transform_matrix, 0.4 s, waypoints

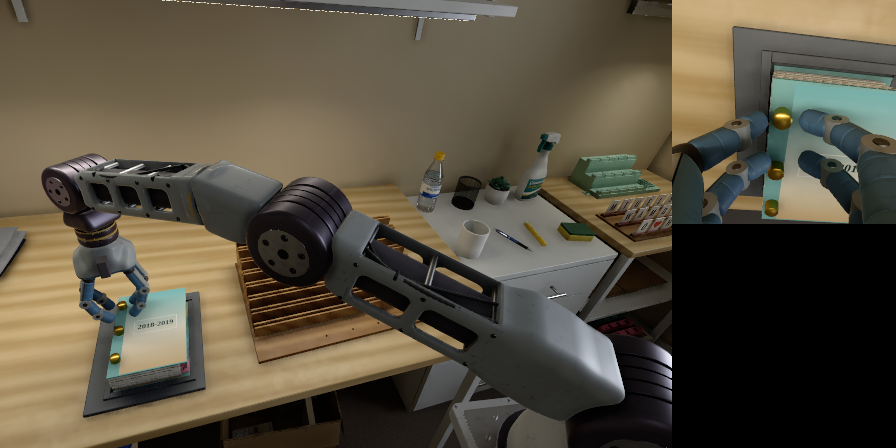R 957 -373 877, -4 12 -99, -96 -29 1, 23, tips 19 -20 146, 18 20 147, -18 19 146, -18 -19 146. Base. Camera 693 164 1458, -19 -79 -58, -98 16 10
matrix: 0.285 -0.957 -0.044 0.957 -0.950 -0.289 0.120 -0.373 -0.128 0.008 -0.992 0.877; gripper: 0.023; thumb: 0.019 -0.020 0.146; index: 0.018 0.020 0.147; middle: -0.018 0.019 0.146; ring: -0.018 -0.019 0.146
base: 0.000 0.000 0.000

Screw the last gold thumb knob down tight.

matrix: 0.928 -0.352 -0.124 0.946 -0.349 -0.936 0.046 -0.383 -0.133 0.001 -0.991 0.877; thumb: 0.019 -0.020 0.147
